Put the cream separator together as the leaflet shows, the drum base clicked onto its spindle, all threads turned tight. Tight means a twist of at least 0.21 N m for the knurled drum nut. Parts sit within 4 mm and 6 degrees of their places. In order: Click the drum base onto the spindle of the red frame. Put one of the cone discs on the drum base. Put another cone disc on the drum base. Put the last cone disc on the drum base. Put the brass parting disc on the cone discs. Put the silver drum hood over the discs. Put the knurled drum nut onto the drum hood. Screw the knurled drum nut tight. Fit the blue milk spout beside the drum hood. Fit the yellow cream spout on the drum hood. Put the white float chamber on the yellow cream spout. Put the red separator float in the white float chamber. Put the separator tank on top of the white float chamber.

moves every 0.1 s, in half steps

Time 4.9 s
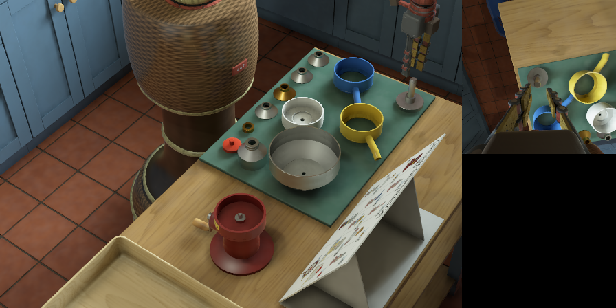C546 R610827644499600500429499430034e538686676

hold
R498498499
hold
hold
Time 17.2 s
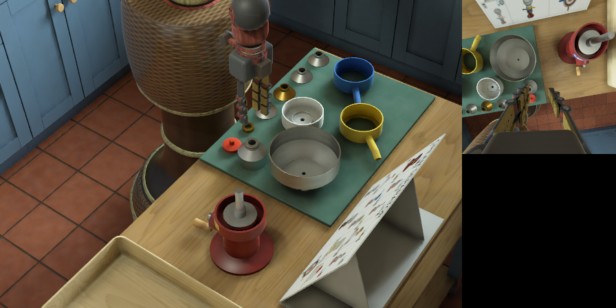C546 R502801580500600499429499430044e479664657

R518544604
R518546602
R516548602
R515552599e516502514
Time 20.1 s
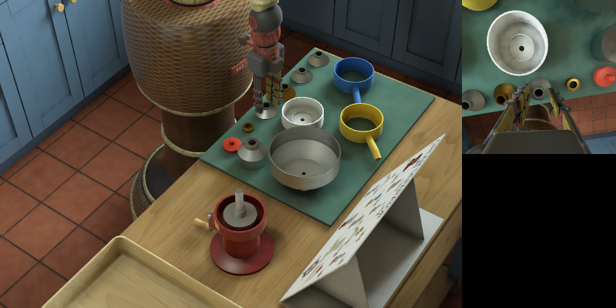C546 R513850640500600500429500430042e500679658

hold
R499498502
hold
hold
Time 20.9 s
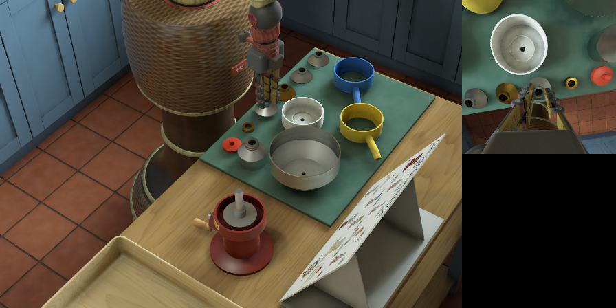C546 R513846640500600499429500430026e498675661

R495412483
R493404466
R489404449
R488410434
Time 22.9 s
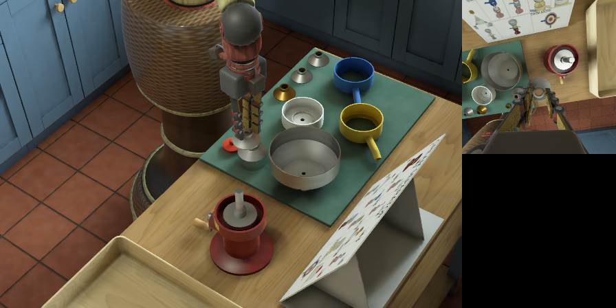C546 R497791551500600501429501430026e478671641

R482506398
R482516402
R484522414
R488522438
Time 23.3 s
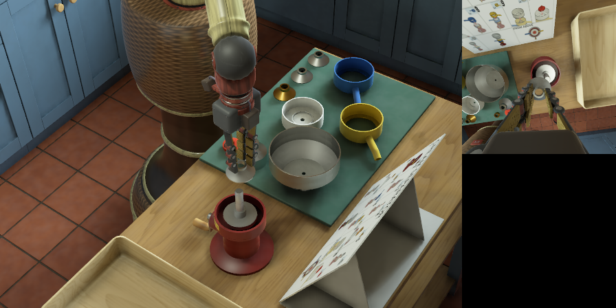C546 R493794530500600501429501430026e477685625

R494516464
R498506487
hold
hold
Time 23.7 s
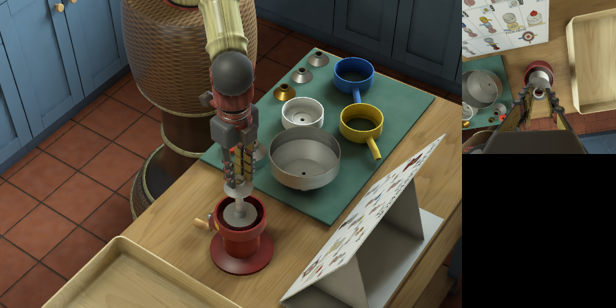C546 R492797524500600500429500430026e477689622

hold
hold
hold
R501496504
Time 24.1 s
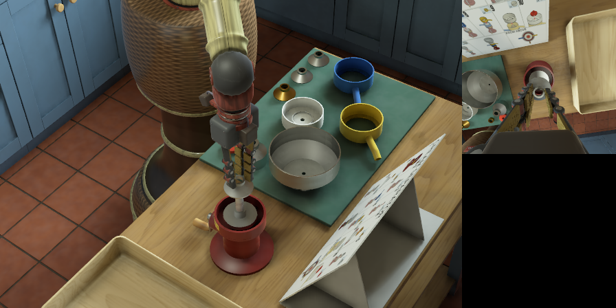C546 R492797524500600500429500430026e477689622

hold
R502496505
hold
hold
R499496504
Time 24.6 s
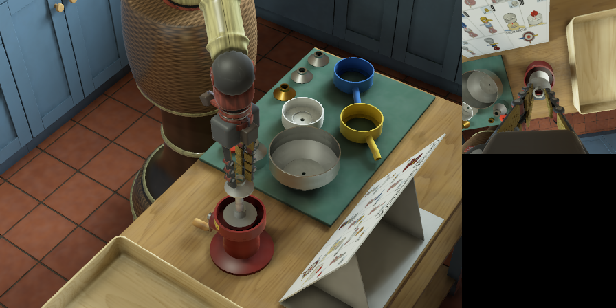C546 R492797525500600500429500430026e478689622

R499502504
R499516502
R501532503
R501544503
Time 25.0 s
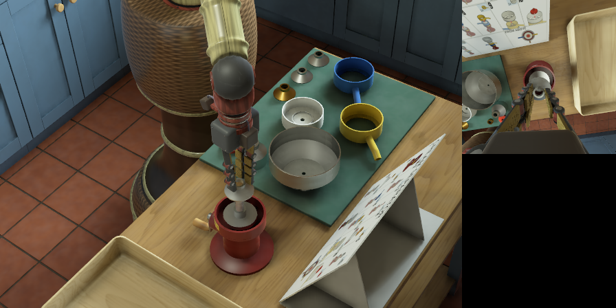C546 R492801525500600500429500430026e478691620

R499550502
R499550502
R501548503
R501544503
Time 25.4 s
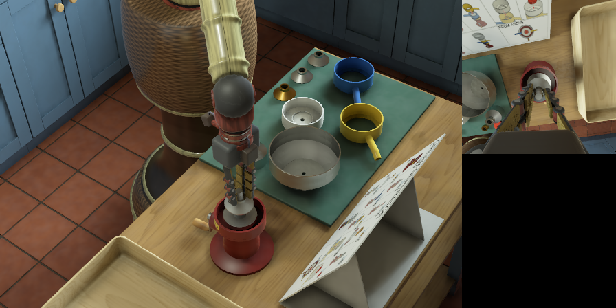C546 R492812524500600500429500430026e478696617

R501536503
R501524503
R501512503
R501502503
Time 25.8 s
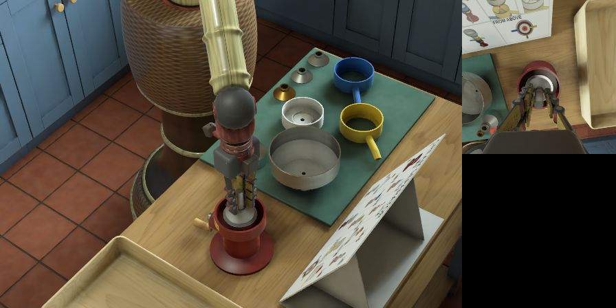C546 R492819524500600500429500430026e478699616

R501500503500500500514
hold
hold
hold
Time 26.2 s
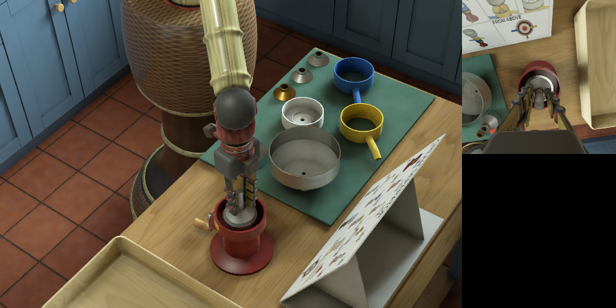C546 R492819524500600500429500430031e479699615

hold
hold
R498494506
hold
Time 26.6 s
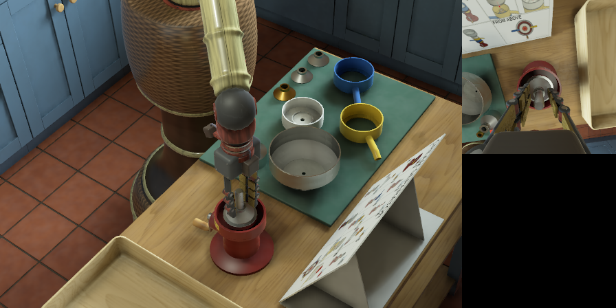C546 R492819524500600500429500430040e478699616

hold
hold
R499478502
R501456504
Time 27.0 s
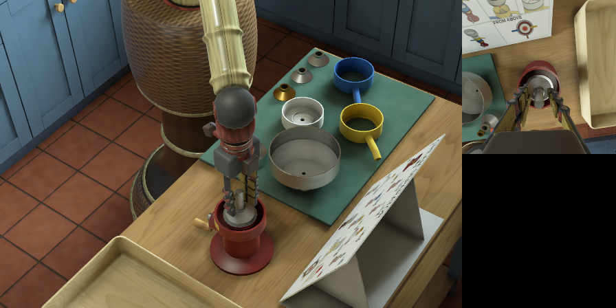C546 R492817524500600500429500430040e478698616

R502426507
R503412514500500500504
R509412535
R517430559
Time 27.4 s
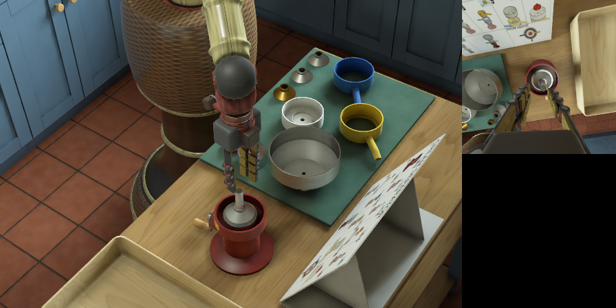C546 R494801529500600500429500430040e478689622

R526452586
R531472603
R533490610
R533500610
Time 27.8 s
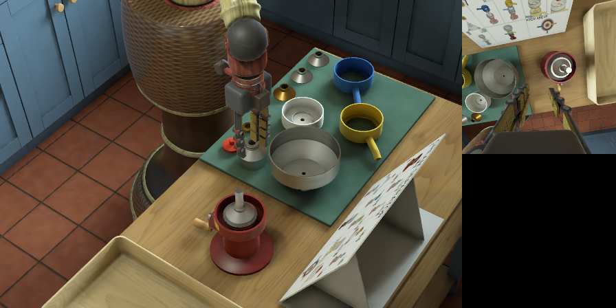C546 R500796550500600499429500430044e480675637

R533510610
R531516609
R531520609
R533522610
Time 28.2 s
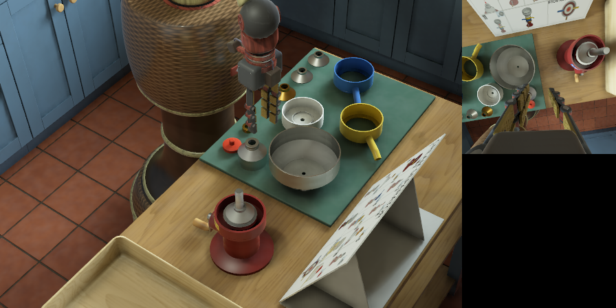C546 R507800572500600500429500430044e482667650

R533524608500500500500
R532526607
R530530606
R530532604
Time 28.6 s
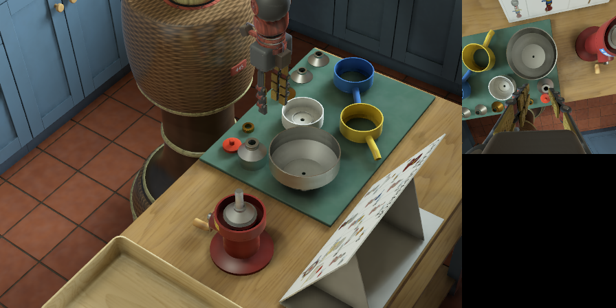C546 R514807595500600499429499430044e484663661

R530532604
R530532604
R530534604
R529536602
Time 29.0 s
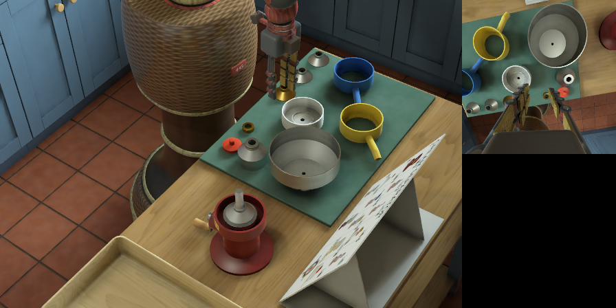C546 R521815616500600499429499430044e487662670

R529538602
R529540602
R527540601
R528540599
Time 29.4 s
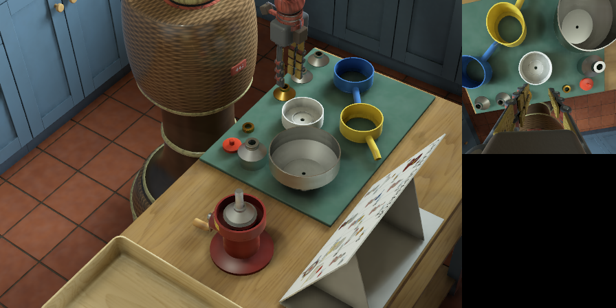C546 R528824638499600499429499430044e493663675

R528540599
R530542600
R530542598
R529544597
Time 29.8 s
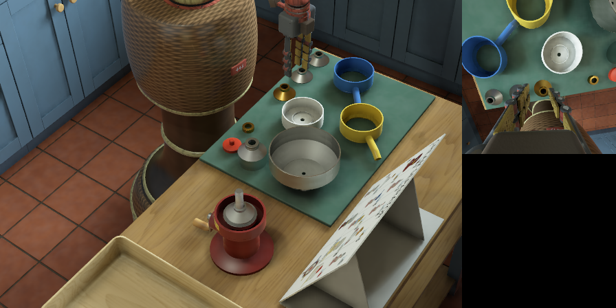C546 R534833659500600499429499430044e502667681

R526542592
R523540585
R519530564
R512520543
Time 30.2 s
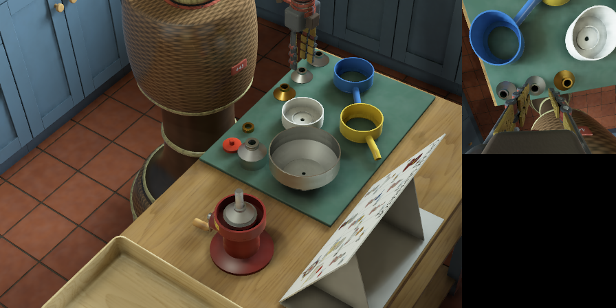C546 R539841675500600499429499430044e512672687

R506508519
R501500504500500500500
hold
hold
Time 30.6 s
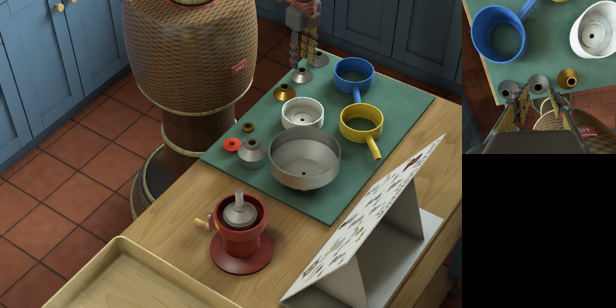C546 R539842676499600499429499430044e513673688

R500498500
hold
hold
hold
R496498499
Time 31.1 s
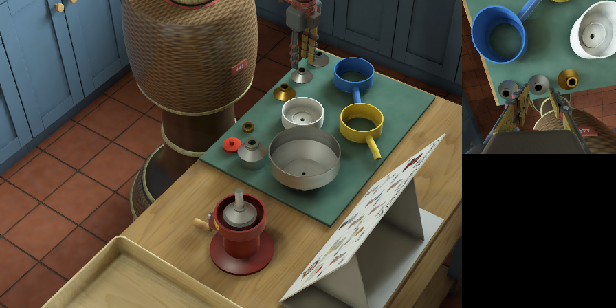C546 R540842676500600499429499430044e514673688

hold
hold
R496496499
hold
R498504499
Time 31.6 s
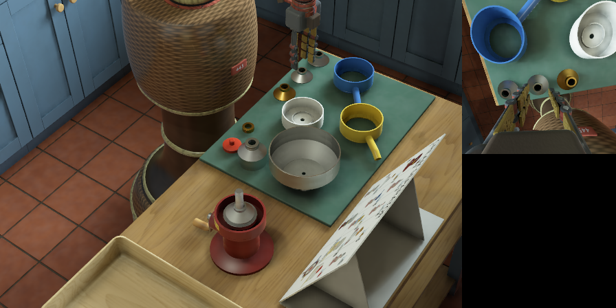C546 R539842676500600499429499430044e513673688

R502518501503500499500
R503528503
R499530502
R498522499501500498478
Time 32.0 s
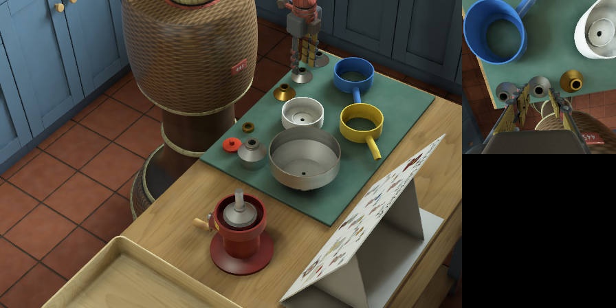C546 R540848676500600500429500429044e518677685

R498510499
hold
hold
hold
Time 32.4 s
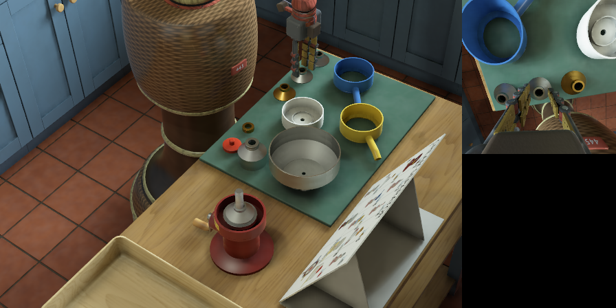C546 R540850676500600501429501430038e519679685

R497498501
hold
hold
hold
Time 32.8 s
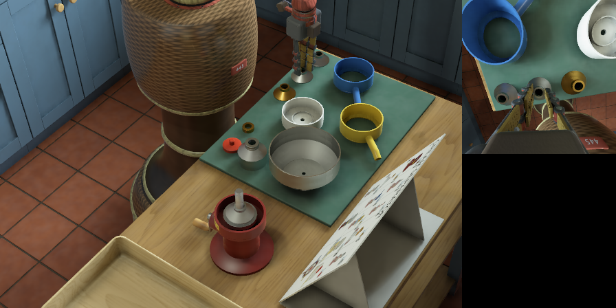C546 R540850676500600501429501430026e519679685

R498498499500500500495
R496494499
R496480494
R494462487
R487442466
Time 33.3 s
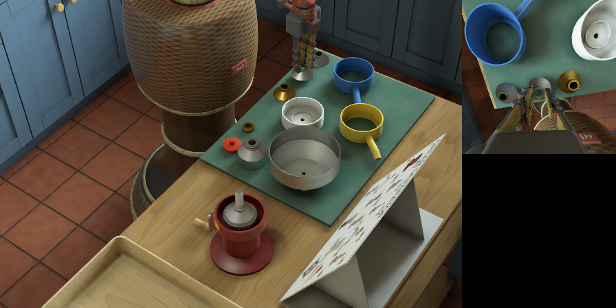C546 R540845674500600501429501429026e516676685

R481430442
R475428423
R472432413
R469438408
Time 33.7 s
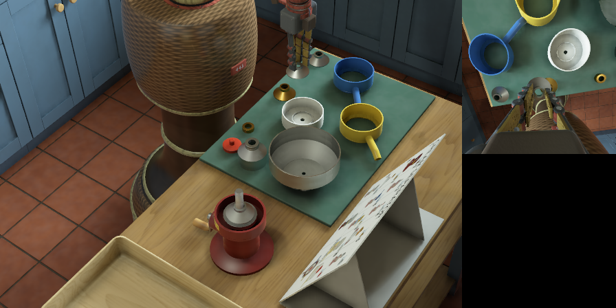C546 R534830658501600501429502430026e502666682

R468442406
R468444401
R466448399
R466450399
